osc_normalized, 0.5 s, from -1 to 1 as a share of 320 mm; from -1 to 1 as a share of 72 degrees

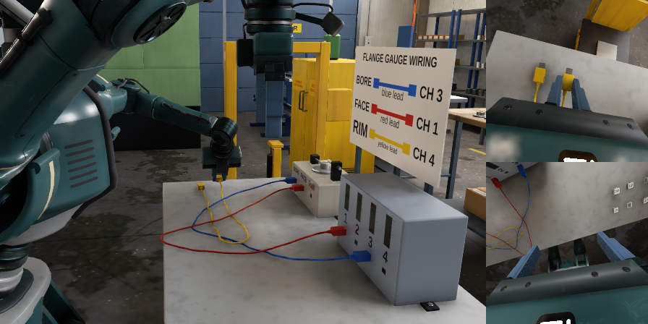R 406 -95 330, 0 0 -100, 0 -100 0, 110. L 349 587 40, -6 61 -79, 99 10 1, 19. Base. Camera 323 -726 440, 7 96 -26, 100 -7 1

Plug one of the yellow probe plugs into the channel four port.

[0.000, 0.000, 0.000, 0.000, 0.000, 0.000, -1.00, 0.101, -0.378, 0.103, 0.003, 0.005, -0.251, 1.00, 0.000, 0.000, 0.000]
